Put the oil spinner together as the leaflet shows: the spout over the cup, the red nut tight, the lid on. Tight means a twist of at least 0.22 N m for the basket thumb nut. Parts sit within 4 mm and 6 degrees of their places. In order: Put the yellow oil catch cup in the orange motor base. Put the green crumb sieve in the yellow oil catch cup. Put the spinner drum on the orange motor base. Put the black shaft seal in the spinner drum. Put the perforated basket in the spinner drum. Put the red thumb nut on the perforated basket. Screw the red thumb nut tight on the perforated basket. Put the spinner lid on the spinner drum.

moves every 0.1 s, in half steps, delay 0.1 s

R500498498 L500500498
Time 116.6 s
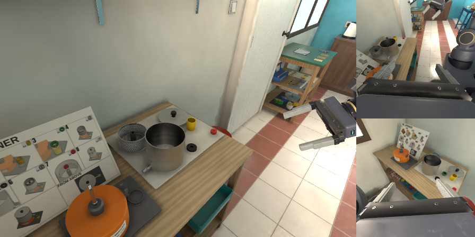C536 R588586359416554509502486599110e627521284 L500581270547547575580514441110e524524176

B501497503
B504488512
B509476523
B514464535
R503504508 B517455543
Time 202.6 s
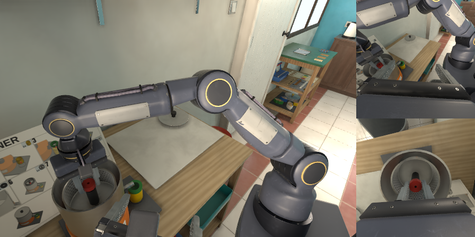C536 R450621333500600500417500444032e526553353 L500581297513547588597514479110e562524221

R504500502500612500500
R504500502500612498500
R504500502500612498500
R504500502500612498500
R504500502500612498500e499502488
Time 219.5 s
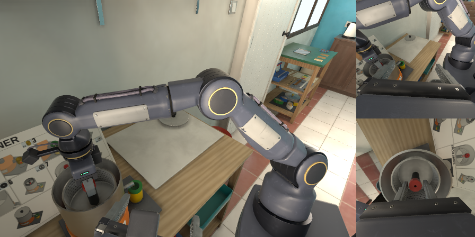C536 R450621333500600500448500585041e527551346 L501581297513547588597514479110e562524221

R502500500500492500500
R502500500500456500500
R504500500500416500500
R504498500500394500500
R502498500500390500500
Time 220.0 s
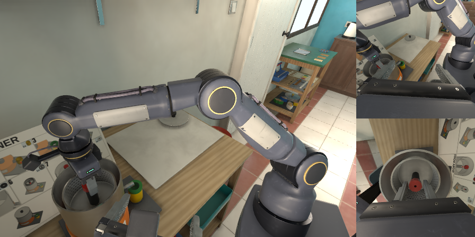C536 R450621333500600500424500565041e527552347 L500581297513547588597514479110e562524221

R502498500500390500500
R502500500500390500500
R502498500498388500500
R502498502498390500500
R504498502500388500500e495508524
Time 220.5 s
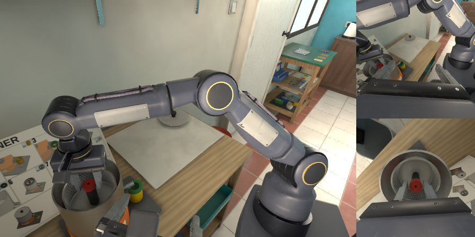C536 R450621333501600500404501471041e526553351 L500581297513547588597514479110e562524221

R504500500500388502500
R502500500500392500500
R502498500500390500500
R502498500500390500500
R504498502500392500500
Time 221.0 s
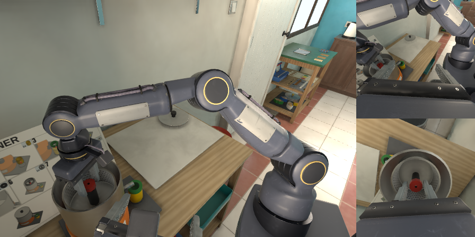C536 R450621333501600500476500403041e525555356 L500581297513547588597514479110e561523221

R504498502500392500500
R502498500498390500500
R502498500498388500500
R502500500500390502500
R502498500500390502500
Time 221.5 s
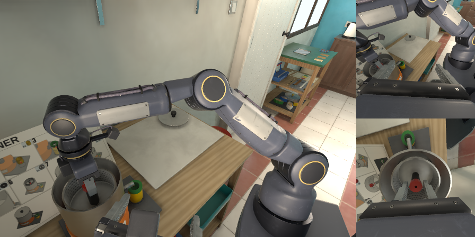C536 R450621333501600499569499427041e524557359 L500581297513547588597514479110e561523221

R502498500500392500500e496518516
R502498502500390500500
R504500500500388500500
R504498500500390502500
R504498500500390500500
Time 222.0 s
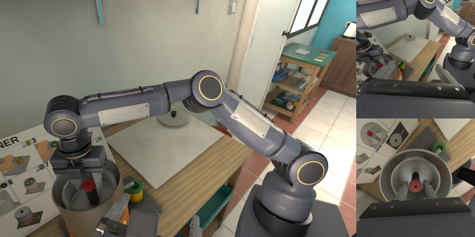C536 R450621333501600500598499519041e523560362 L500581297513547588597514479110e562524221

R502498500500392500500
R502500500498390500500
R502500500498390500500
R502498500500398502500
R502498500500436502500
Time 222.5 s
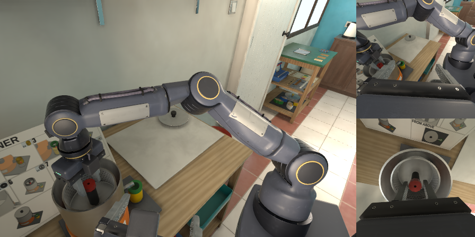C536 R450621333501600500534500594041e522563364 L500581297513547588597514479110e562524221

hold
hold
R502498500500500500460
hold
hold
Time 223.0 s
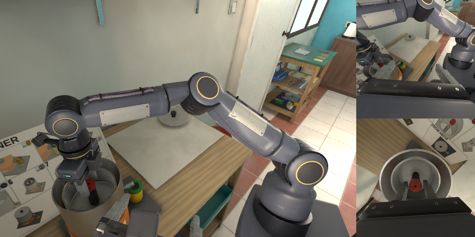C536 R450621333501600500506500600041e522563365 L500581297513547588597514479110e562524221

hold
R504500502
hold
R504500502500508500500
R504500502500546500500
R504500502500588500500e500498498
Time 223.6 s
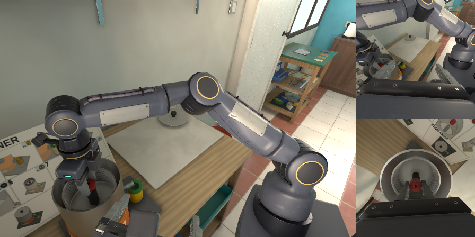C536 R450621333501600500508500600032e522563365 L500581297513547588597514479110e562524221

R504500502500606500500
R504500502500612498500
R504500502500612498500
R504500502500614498500
R504500502502612498500
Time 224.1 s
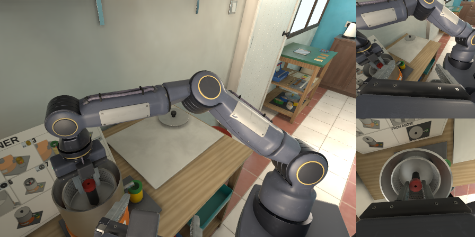C536 R450621332500600499584500554032e523561363 L500581297513547588597514479110e562524221

R504498502502610498500
R504498502500612498500e501496492
R504498502500614498500
R504498502500612498500
R504498502500612498500
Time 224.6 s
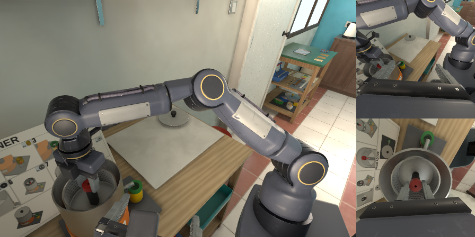C536 R450621332500600499590500456032e524558361 L500581297513547588597514479110e562524221

R504498502500614498500
R504498502500612498500
R504498502500612498500
R504498502500612498500
R504498502500612498500
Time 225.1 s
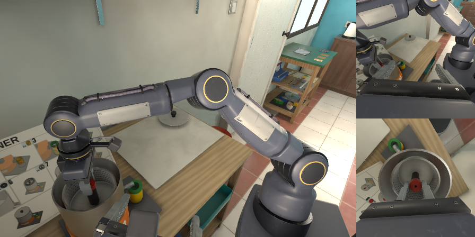C536 R450621333500600500509500400032e525555357 L500581297513547588597514479110e562524221

R504498502500610498500e499500490
R504498502500610500500
R504498502500610500500
R504498502500614500500
R504498502500612500500
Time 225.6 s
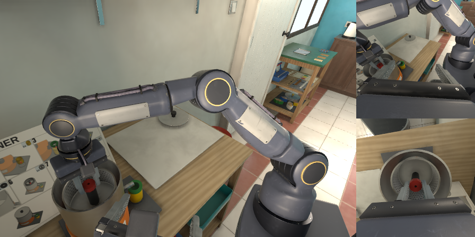C536 R450621333500600500420500440032e526554353 L500581297513547588597514479110e562523221

R504498502500612500500
R504498500500610500500
R504498500500610500500
R504498502500612500500
R504498502500610498500
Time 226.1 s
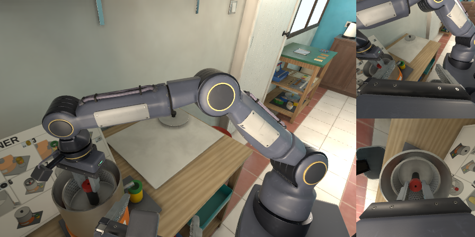C536 R450621333500600500408500539032e527552348 L500581297513547588597514479110e562523221

R504498502500604498500
R504498502500564500500e498502496
R504498502500524500500
hold
hold
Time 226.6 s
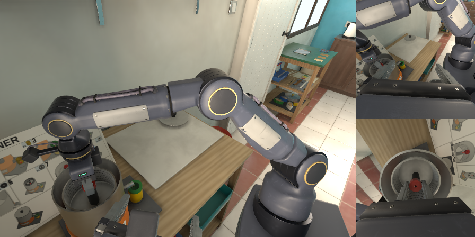C536 R450621333500600500454500589032e527551346 L500581297513547588597514479110e562524221

R504498502500498500514
R504498502500498500509
hold
hold
R502498500
R502498500500500500500
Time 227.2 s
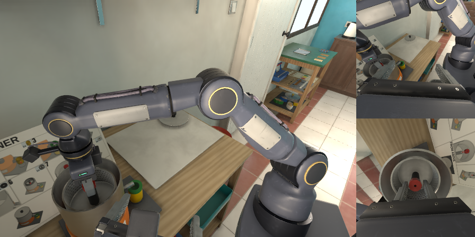C536 R451621333500600500454500589041e527551346 L501581297513547588597514479110e562524221

R502498500500494500500
R502498500500458500500
R502498500500418500500
R504500500500398500500
R504500500500396500500
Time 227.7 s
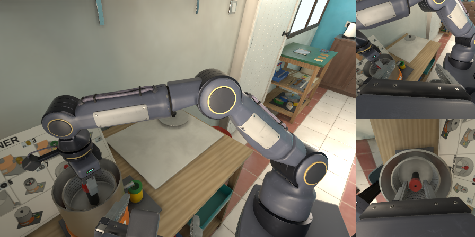C536 R450621333501600500423500564041e527552347 L500581297513547588597514479110e562524221

R502498500500396500500
R502498500498394500500
R502498500498394500500
R502498502500394500500
R502498500500396502500
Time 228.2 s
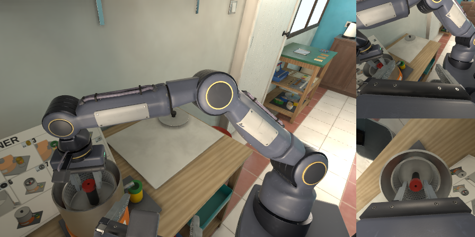C536 R450621333501600500404501472041e526553351 L500581297513547588597514479110e562524221

R504500500500396500500
R504500502500396500500e493512521
R502498500500394500500
R502498502498396500500
R502498500498394500500
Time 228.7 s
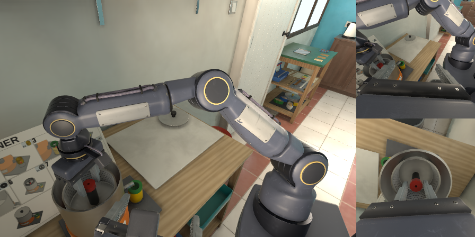C536 R450621333501600500468500405041e525555355 L500581297513547588597514479110e562524221

R504500500500398500500
R504498500500398502500
R504498500500394502500
R502498502500396500500
R502498500500396500500
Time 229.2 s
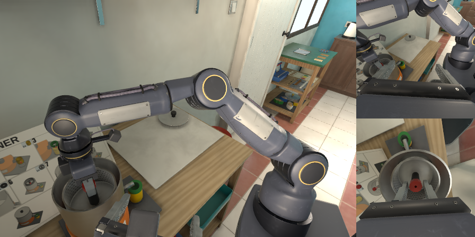C536 R451621333500600500560499420041e525556359 L500581297513547588597514479110e562524221

R502498500500396500500
R502498500500396500500
R502500502500396502500
R502500500500396502500e494514515
R504498500500394500500
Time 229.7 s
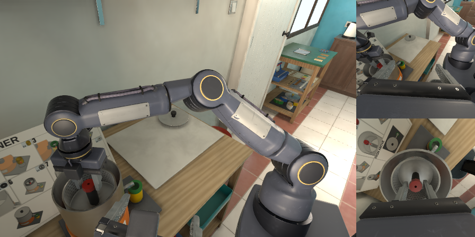C536 R450621333500600500600500503041e523559361 L500581297513547588597514479110e562524221

R502498500500394500500
R502498500500402500500
R504498500500438500500
hold
hold
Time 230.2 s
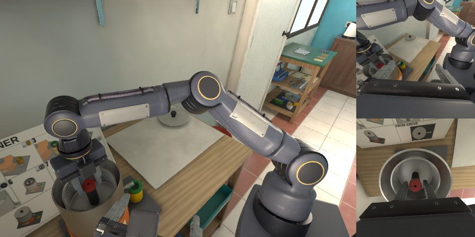C536 R451621333501600500570499572041e522561363 L500581297513547588597514479110e562524221

R502500500500500500460
hold
hold
R502498502
hold
hold
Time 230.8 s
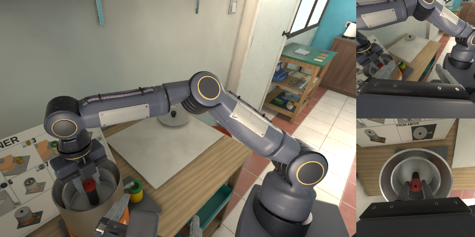C536 R450621332501600500570499572032e522562363 L500581297513547588597514479110e562524221

R504498502500508500500
R504498502500546500500
R504498502500586500500
R504498502500608500500
R504498502500612500500
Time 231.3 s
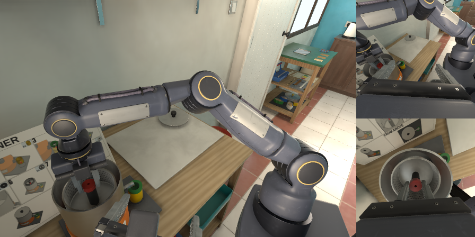C536 R450621332501600500593499538032e523561362 L500581297513547588597514479110e562524221

R504498502500614500500e503494494
R504498502500612500500
R504498502500614500500
R504498502502612500500
R504498502502612500500
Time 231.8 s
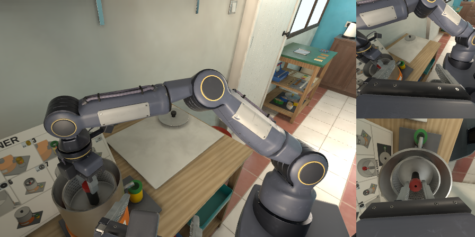C536 R450621332500600499580499439032e524558360 L500581297513547588597514479110e562524221

R504498502500612498500
R504498502500612498500
R504498502500612498500
R504498502500614498500
R504496502500614498500e501498490
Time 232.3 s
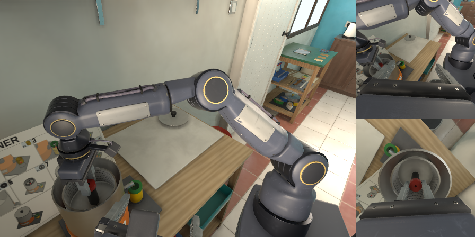C536 R450621333500600500490500400032e525555356 L500581297513547588597514479110e562524221

R504496502500614498500
R504496502500614500500
R504496502500614500500
R504496500502612500500
R504496500502612498500
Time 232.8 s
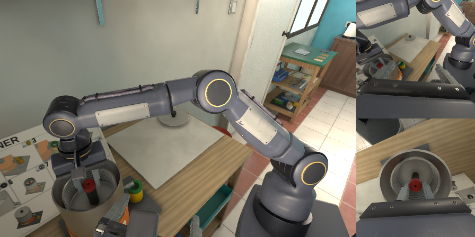C536 R450621333500600499409500458032e526553353 L500581297513547588597514479110e562524221

R504496500500604498500
R504496500500568500500
hold
hold
hold
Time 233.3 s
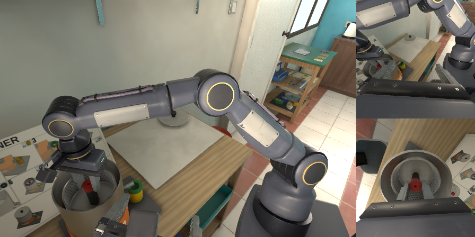C536 R450621333500600500401501516032e527552349 L500581297513547588597514479110e562524221

R504496502500504500514
hold
R504496502500502500500
hold
R502500500
hold
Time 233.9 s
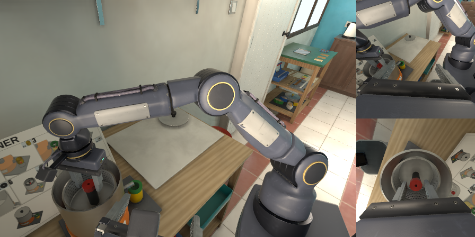C536 R450621333500600500401501517046e527552349 L501581297513547588597514479110e562524221

hold
hold
R502478500
R503456504500502500500
R513438524498506500500
R522434547498510502500
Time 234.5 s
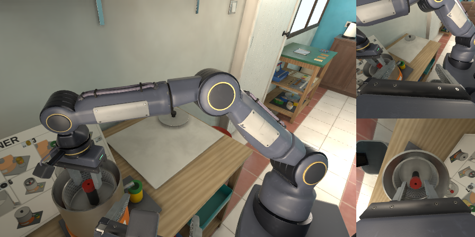C536 R450617333501600500402501518046e527552349 L500581297513547588597514479110e562524221

R535452575496514502500
R543480592496516500500
R546498602496520502500e548468568
R546508600494522501510e547474564
R548510605494526503500e549476560
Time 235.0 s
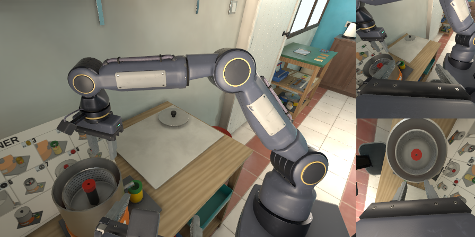C536 R459607352499600496405500530046e537542361 L500581297513547588597514479110e562524221

R546512602494530503500
R543512596494532503500
R541512596491534505500
R541510594491538507500
R539510589493538507500
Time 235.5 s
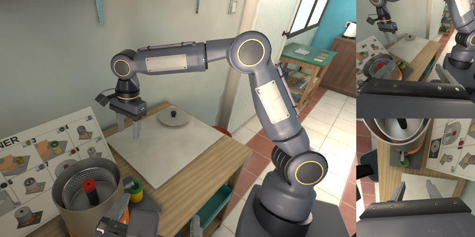C536 R470611379494599490417501555056e550537375 L500581297513547588597514479110e562524221

R536508583493538507500
R533508579493538507500
R531508576495536507500
R531508576495536507500
R531508576495538507500
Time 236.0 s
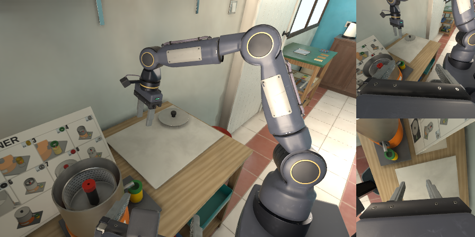C536 R479614401484598488441500581056e559535382 L501581297513547588597514479110e562524221

R531508574497538510500
R531508574497538510500
R531508576497538510500
R532508581497538510500
R534508583499538510500
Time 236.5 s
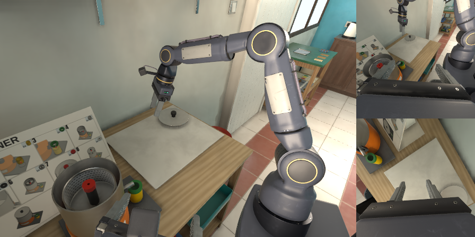C536 R486616422472596492472500596056e566534387 L501581297513547588597514479110e562524221

R536508585501536510500
R537510589501536510500
R539514595501538510500
R540518602501536510500
R540524602503532508500
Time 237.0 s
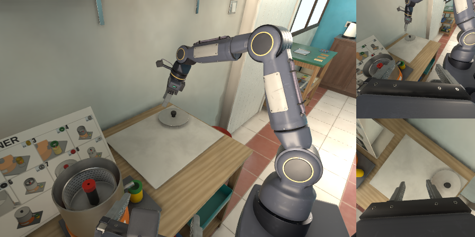C536 R496620446462593502507500600056e569536392 L501581297513547588597514479110e561524221

R542530602503530508500e501530542
R538538597503526506500e500538546
R537546593503522506500e494546548
R529558580501520506500e488550545
R522566569502518504500e488552545
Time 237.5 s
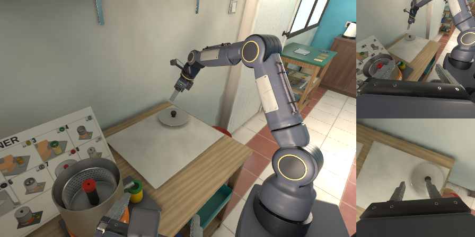C536 R505629472458590514532500595056e568545403 L501581297513547588597514479110e561524221

R511564546504512502500e488546535
R505554527504508502500
R501538510502506502500
R502522504
R500510498
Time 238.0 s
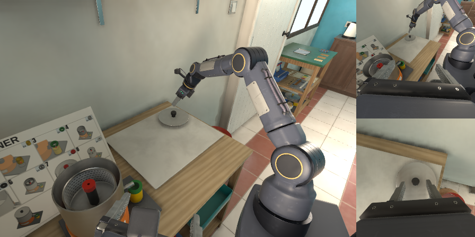C536 R508645484458588520542500591056e566556411 L501581297513547588597514479110e561524221

hold
hold
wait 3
R500496498
R498496496
hold
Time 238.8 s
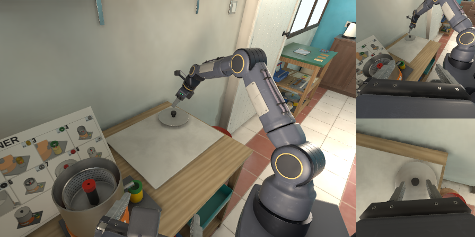C536 R508646484458588520543500590056e565557411 L501581297513547587597514479110e561524221

hold
hold
R500518500
R496540500
R492558501
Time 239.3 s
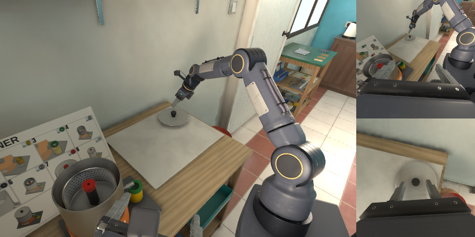C536 R508647484458588520543500590056e565558411 L501581297513547588597514479110e561524221

R492562501
R494554501
R496540500500500500485
R496526500
R498518500
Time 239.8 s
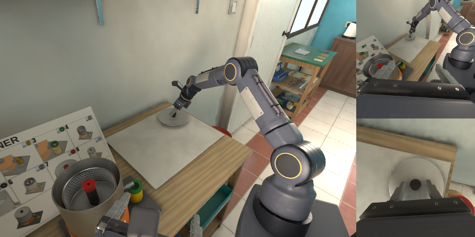C536 R506662485458589520543500590056e562566416 L501581297513547587597514479110e561524221

hold
hold
R500498496
R500498496500500502460
hold
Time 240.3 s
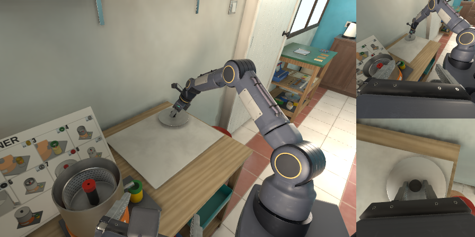C536 R505665485458589520543500591041e561568416 L501581297513547588597514479110e562524221

hold
hold
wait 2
R502480498
R502460498
R502444500
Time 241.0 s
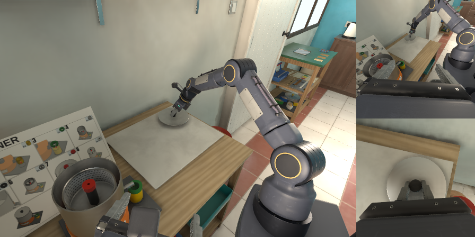C536 R505662485457588519543501591031e562568416 L501581297513547587597514479110e562524221

R500444498
R500456498
R502472498
hold
R500492498
